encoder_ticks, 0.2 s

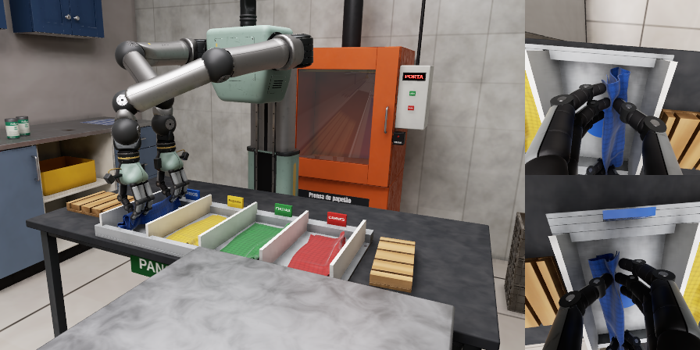R joints 89 4 -118 87 -58 2 72, 484 28 60, -2 6 -100, -20 98 7, 1, tips 0 -9 145, 23 18 146, 0 10 147, -23 18 147. L joints 84 -5 -123 39 -65 18 -119, 653 64 59, 1 5 -100, 19 -98 -5, 2, tips 0 10 145, 23 -18 147, 0 -10 147, -23 -19 147. Torso joints 817. Base. Camera 1318 1051 460, -77 -59 -25, -61 79 1
3064,2092,703,3033,1385,2071,2865,1,0,-9,145,23,18,146,0,10,147,-23,18,147,3007,1995,648,2496,1303,2256,694,2,0,10,145,23,-18,147,0,-10,147,-23,-19,147,817,0,0,2048

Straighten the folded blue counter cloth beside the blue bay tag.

3051,2084,703,3021,1397,2064,2862,0,0,-8,145,23,18,146,0,6,145,-23,18,146,2998,1996,639,2486,1304,2258,691,0,0,8,145,23,-19,147,0,-6,146,-23,-19,147,818,0,0,2048
